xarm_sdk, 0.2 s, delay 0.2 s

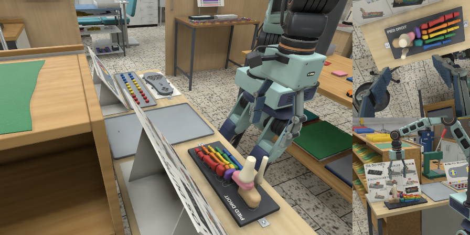R 385 398 1087, 1 0 -100, 0 -100 0, 89. Base. Camera 764 697 1389, -34 -76 -55, -92 39 3
arm.set_servo_cartesian([385.4, 397.9, 1086.9, -179.9, -0.5, 0.0])
arm.set_gripper_position(547)
base.move(0.0, 0.0, 0.0)

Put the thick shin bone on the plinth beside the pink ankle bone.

arm.set_servo_cartesian([359.0, 391.2, 1112.0, -180.4, -0.1, -0.1])
arm.set_gripper_position(849)
base.move(0.1, 0.1, 0.0)
